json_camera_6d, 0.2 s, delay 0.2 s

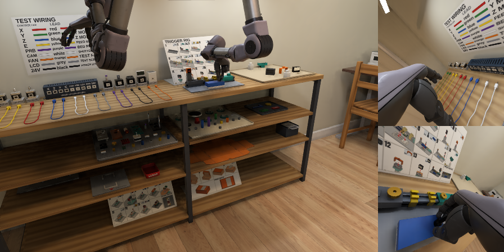R 176 -279 1457, 5 92 38, 36 -38 85, 22, tips 15 28 124, 22 65 126, 5 65 125, -12 41 61, -27 39 55. L -491 -357 1131, -21 91 35, 98 21 2, 96, tips 15 12 123, 26 -105 124, 5 -106 125, -16 -106 122, -40 -102 103. Base. Camera 1236, -5 -92 -39
{"right": {"position": [0.176, -0.279, 1.457], "rotation": [-0.931, -0.093, 0.353, 0.362, -0.375, 0.854], "gripper": 0.022, "thumb": [0.015, 0.028, 0.124], "index": [0.022, 0.065, 0.126], "middle": [0.005, 0.065, 0.125], "ring": [-0.012, 0.041, 0.061], "little": [-0.027, 0.039, 0.055]}, "left": {"position": [-0.491, -0.357, 1.131], "rotation": [0.051, -0.346, 0.937, 0.977, 0.211, 0.025], "gripper": 0.096, "thumb": [0.015, 0.012, 0.123], "index": [0.026, -0.105, 0.124], "middle": [0.005, -0.106, 0.125], "ring": [-0.016, -0.106, 0.122], "little": [-0.040, -0.102, 0.103]}, "base": [0.000, 0.000, 0.000]}

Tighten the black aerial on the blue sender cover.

{"right": {"position": [0.176, -0.280, 1.456], "rotation": [-0.846, 0.242, -0.476, -0.532, -0.309, 0.788], "gripper": 0.023, "thumb": [0.015, 0.028, 0.124], "index": [0.022, 0.066, 0.126], "middle": [0.005, 0.065, 0.125], "ring": [-0.012, 0.040, 0.064], "little": [-0.027, 0.038, 0.059]}, "left": {"position": [-0.491, -0.357, 1.131], "rotation": [0.051, -0.346, 0.937, 0.977, 0.212, 0.025], "gripper": 0.096, "thumb": [0.015, 0.012, 0.123], "index": [0.026, -0.105, 0.124], "middle": [0.005, -0.106, 0.125], "ring": [-0.016, -0.106, 0.122], "little": [-0.040, -0.102, 0.103]}, "base": [0.000, 0.000, 0.000]}
